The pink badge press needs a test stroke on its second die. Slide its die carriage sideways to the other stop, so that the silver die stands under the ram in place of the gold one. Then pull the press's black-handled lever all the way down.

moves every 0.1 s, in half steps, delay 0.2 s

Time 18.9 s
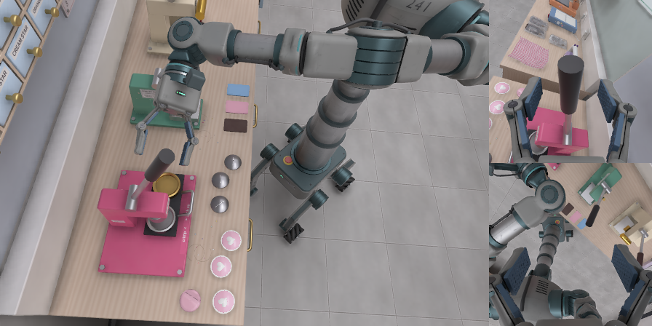C566 R483564374500600499432500573096e518549436 L475629313481531407409458504069e563598345

L516478558500500500500
L511486530
L507494508
hold
hold
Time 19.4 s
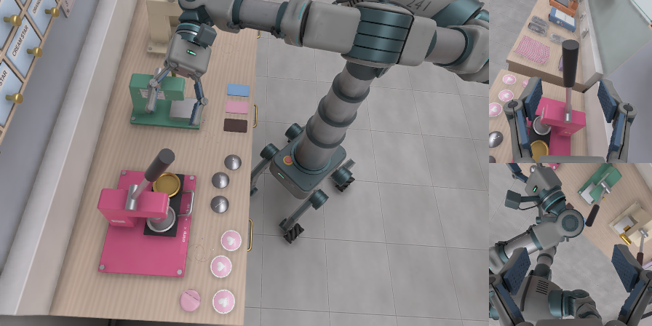C566 R483564375500600499432501573096e518549436 L479623329481531407410458505069e563592350

hold
hold
hold
hold
hold
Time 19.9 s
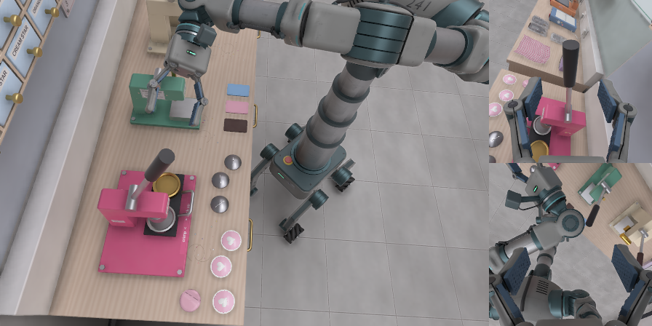C566 R483564374500600499432500573096e518549436 L479624329481531407409458505069e563592350

hold
hold
hold
